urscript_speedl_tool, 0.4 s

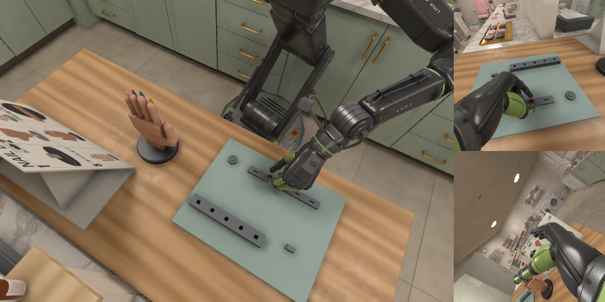R -348 301 730, 45 -17 -88, -89 -5 -45, 96, tips 15 -12 123, 21 106 124, 4 106 125, -13 107 122, -28 104 102. L 123 600 265, -46 86 21, 39 -2 92, 5, tips 15 -32 125, 16 -62 125, 7 -44 74, -10 -41 66, -21 -39 59. Base. Camera 643, 1 87 48, 100 -1 0

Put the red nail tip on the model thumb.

speedl(in_tool([0.000, 0.000, 0.000, 0.00, 0.00, 0.00]), a=5) # right
rq_move(0) # right
set_thumb([0.000, 0.000, 0.000]) # right
set_index([0.000, 0.000, 0.000]) # right
set_middle([0.000, 0.000, 0.000]) # right
set_ring([0.000, 0.000, 0.000]) # right
set_little([0.000, 0.000, 0.000]) # right
speedl(in_tool([-0.001, -0.002, 0.002, 0.00, 0.00, 0.00]), a=5) # left
rq_move(245) # left
set_thumb([-0.001, -0.007, 0.000]) # left
set_index([0.000, 0.005, 0.000]) # left
set_middle([0.000, 0.000, 0.000]) # left
set_ring([0.000, 0.000, 0.000]) # left
set_little([0.000, 0.000, 0.000]) # left
set_base([0.000, 0.000, 0.000])
